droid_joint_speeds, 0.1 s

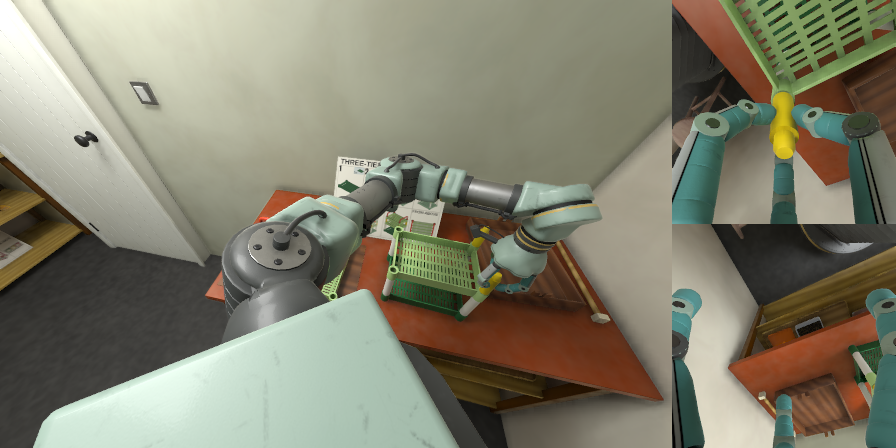R joints 92 36 -78 116 -127 126 127, 429 -141 321, 0 0 -100, 0 100 0, 142, tips 0 -82 147, 71 41 147, -71 41 147. L joints 74 37 -73 98 -144 122 70, 513 188 211, 1 0 -100, 61 79 0, 16, tips 0 16 145, 14 -8 144, -13 -8 144. Torso joints 442. Base. Head 67 46. Camera 55 74 699, 27 65 -71, 92 -38 0

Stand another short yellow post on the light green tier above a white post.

[0.00, -0.01, -0.01, -0.03, 0.00, 0.00, -0.02, 0.00, 0.000, 0.000, 0.000, 0.000, 0.000, 0.000, 0.000, 0.000, 0.000, -0.01, 0.00, 0.00, -0.01, 0.00, -0.01, 0.00, 0.83, 0.000, 0.000, 0.000, -0.011, -0.011, 0.007, 0.002, -0.001, -0.013, -0.001, 0.000, 0.000, 0.00, 0.00, 0.00]
